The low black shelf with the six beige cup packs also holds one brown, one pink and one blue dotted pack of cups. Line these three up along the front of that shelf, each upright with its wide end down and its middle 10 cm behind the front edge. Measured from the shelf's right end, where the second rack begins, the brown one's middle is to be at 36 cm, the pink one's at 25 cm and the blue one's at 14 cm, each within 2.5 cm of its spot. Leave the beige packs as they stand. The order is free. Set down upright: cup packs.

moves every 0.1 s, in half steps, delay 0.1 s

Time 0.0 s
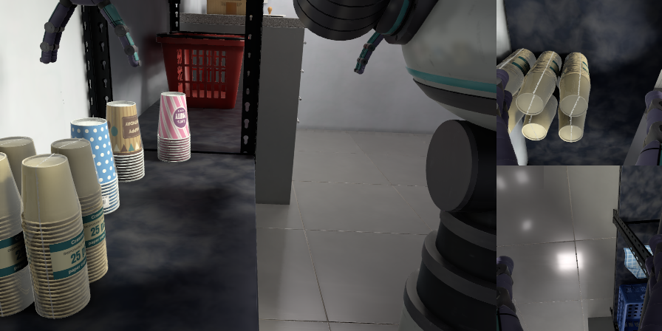C520 R556515413500600500400500500083t500450596i508549597m492549597e601447391 L454512373500600500600500500083t500550596i508451597m492451597e503443383

hold
L498502508504496501500t500496500i500504500m500504500
L496506522509492504500t500496501i500504501m500504501
L493512537515488505500t500491503i500507502m500507502
L493516547521482506500t500499500i500501500m500501500
L491518555525480509500t500498500i500502500m500502500
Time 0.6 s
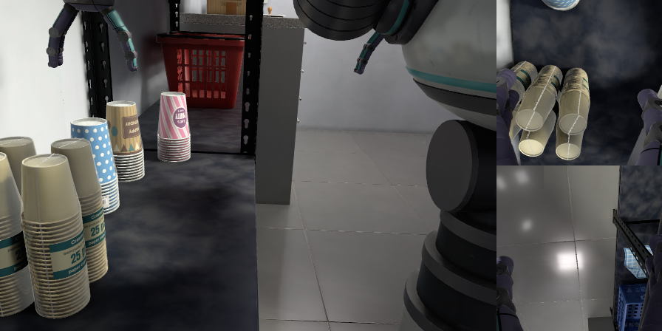C520 R556515413500600500400500500083t500450596i508549597m492549597e600447391 L453514379497600508600502507077t500544598i508456598m492456598e502443383

L491518557527478509500t500503498i500498499m500498499
L491516557527478509500t500499500i500501500m500501500
L489516555527478509500t500502499i500499499m500499499
L489518555527478509500i500499499m500499499e487502495
L491518557527480509500e485504495
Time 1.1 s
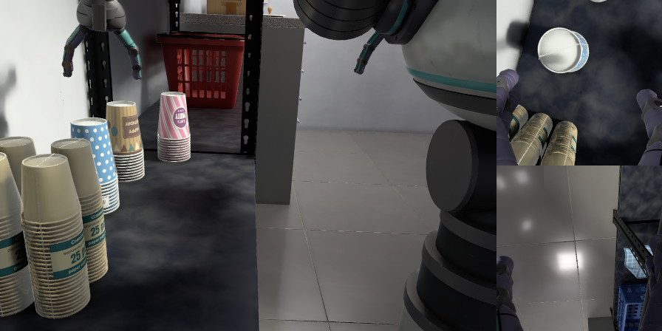C520 R556515413500600500400500500083t500450596i508549597m492549597e600447391 L450518395485594530596507528077t500545597i508456597m492456597e500443382

L491520557527480509500e480504490
L491518557527478509500
L491518557527478507500
L491518557527480507500e478516506
L490518553525480509500
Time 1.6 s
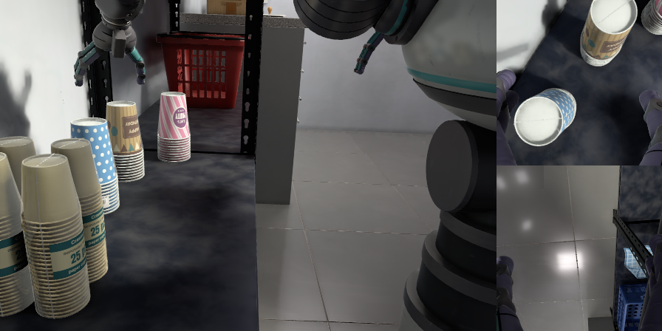C520 R556515413500600500400500500083t500450596i508549597m492549597e600447391 L447523410470583548588504548080t500546596i508455597m492455597e494444379

L490516549523480509500
L491512543519484506500
L493510535515488505500
L496506522511492504500
hold
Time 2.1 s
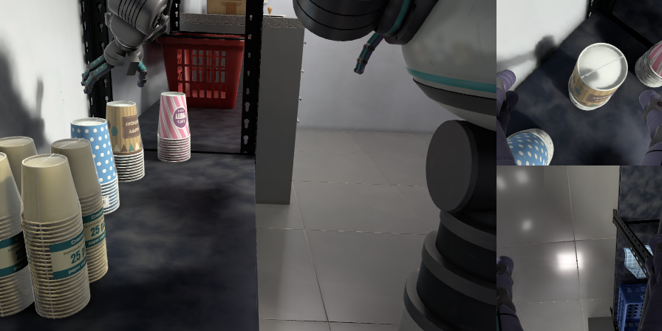C520 R556515413500600500400500500083t500450596i508549597m492549597e600447391 L445527422458571556580500560080t500546596i508455597m492455597e496452390

hold
hold
hold
L504522521500504500500
L506548540500506500500
L500564539
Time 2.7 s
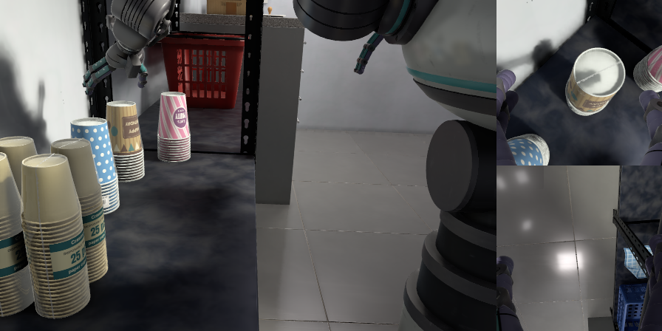C520 R556515413500600500400500500083t500450596i508549597m492549597e600447391 L445529424458570557580500560080t500546596i508455597m492455597e496454392

L490568529500502500500
L488558520
L491542515
L496522507
hold
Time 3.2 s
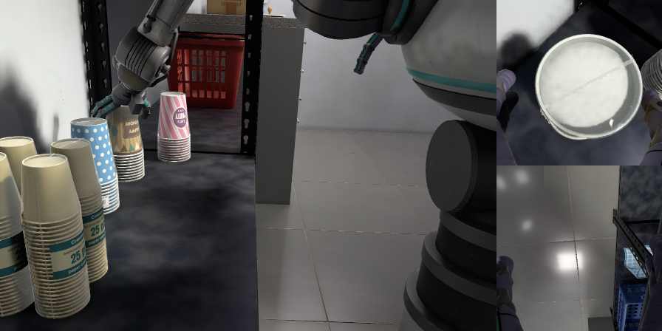C520 R556515413500600500400500500083t500450596i508549597m492549597e600447391 L444545432459571558581500558080t500546596i508455597m492455597e493469400

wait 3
Lt500498500i500502500m500502500
Lt500494500i500506500m500506500
Lt500491500i500509500m500509500
Lt500489500i500510500m500510500
Lt500491500i500511500m500511500
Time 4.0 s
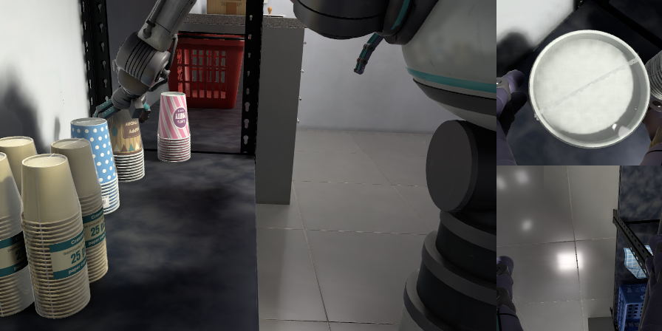C520 R556515413500600500400500500083t500450596i508549597m492549597e600447391 L444546432459570558581500558066t500539596i508462597m492462597e493470400

Lt500493500i500511500m500511500
Lt500498500i500505500m500501500
Lt500504500i500501500m500501500
Lt500498501i500503500m500504500
Lt500492501i500506500m500509500
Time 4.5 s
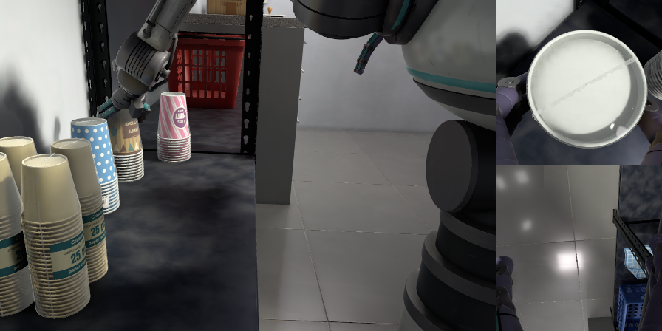C520 R556515413500600500400500500083t500450596i508549597m492549597e600447391 L444545432459570558581500558056t500536596i508470597m492468597e493470400

Lt500490501i500509500m500509500
L500492500t500490500i500512499m500512499
L500484500t500487499m500512499
L500474500
L500470498t500486499
L500480498
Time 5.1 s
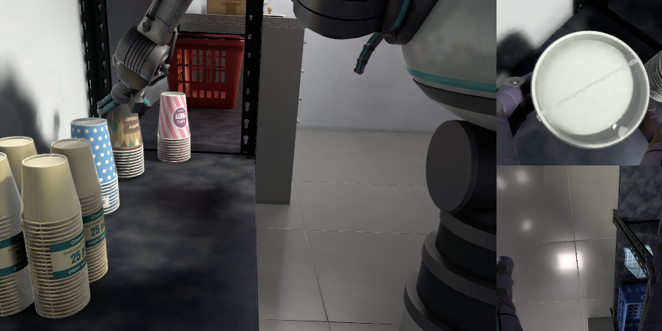C520 R556515413500600500400500500083t500450596i508549597m492549597e600447391 L443542432459570558581500558052t500535596i508473597m492471597e493468399

hold
hold
hold
L515498485500510500500
L531498467500520500500
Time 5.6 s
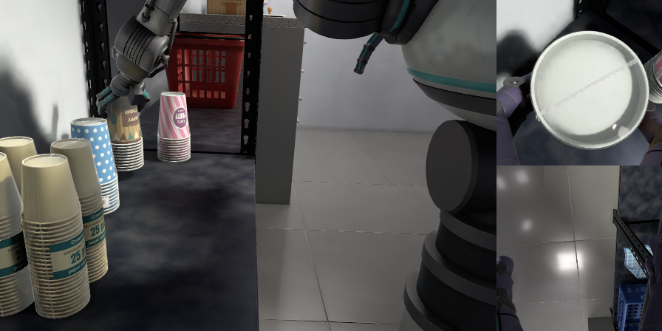C520 R556515413500600500400500500083t500450596i508549597m492549597e600447391 L444540432459570558582500557052t500535596i508473597m492471597e494465398

L544500454500526500500e498480487
L554500445500532500500e495478485
L555500439500536500500e494486489
L555498438500536500500e494490491
L554498435500536500500
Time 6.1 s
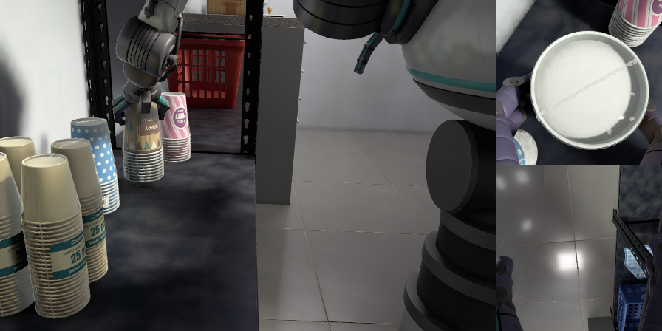C520 R556515413500600500400500500083t500450596i508549597m492549597e600447391 L457540418477570567595500532052t500535596i508473597m492471597e493461396

L552498435500536500500
L548500432500536500500
L544500431500536500500
L539498428498536500500
L535498425498536500500
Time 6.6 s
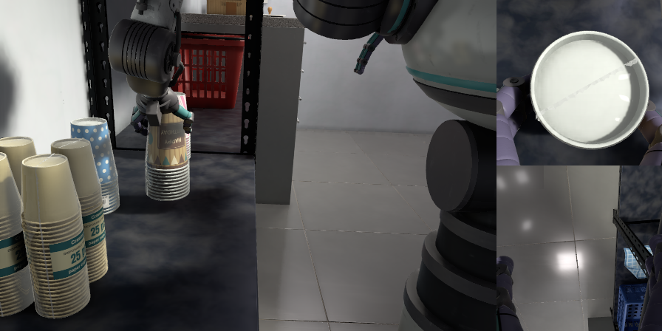C520 R556515413500600500400500500083t500450596i508549597m492549597e600447391 L470540400500570571600500500052t500535596i508473597m492471597e488461392

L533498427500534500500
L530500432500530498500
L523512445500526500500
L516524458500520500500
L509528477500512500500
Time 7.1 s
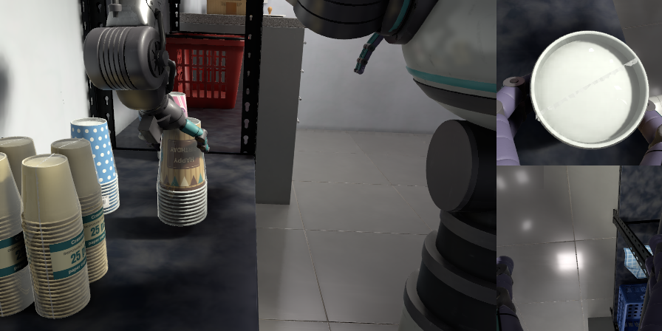C520 R556515413500600500400500500083t500450596i508549597m492549597e600447391 L478541383520570568596500472052t500535596i508473597m492471597e480467388

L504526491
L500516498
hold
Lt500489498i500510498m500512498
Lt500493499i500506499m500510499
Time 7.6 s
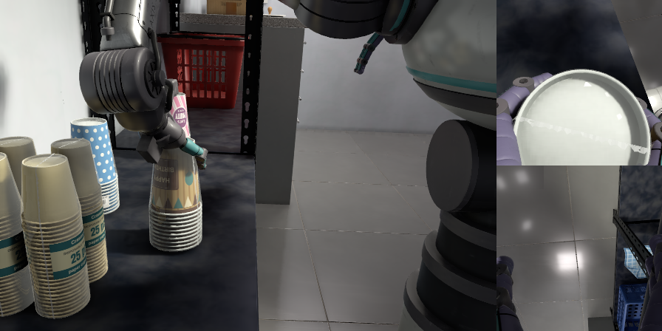C520 R556515413500600500400500500083t500450596i508549597m492549597e600447391 L479545381522570568595500469038t500527596i508480596m492475597e475471385

Lt500498500i500502500m500506499
L500502500498498500500t500500501i500499501m500502500
L500502500498496500500t500501500i500498500m500499500
Li500498500m500499500
Lt500501500i500499500m500499500
Li500499500m500499500
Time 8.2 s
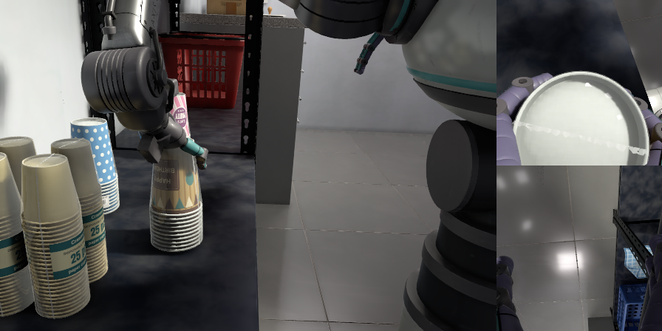C520 R556515413500600500400500500083t500450596i508549597m492549597e600447391 L479545381521571567595500470041t500528596i508479596m492474597e476471385

Lt500502500i500498500m500497500
Lt500506500i500492501m500493500
L500498500t500511500i500485501m500491500
L500478500t500515499i500481500m500490500
L500454498t500517498i500479498m500489500
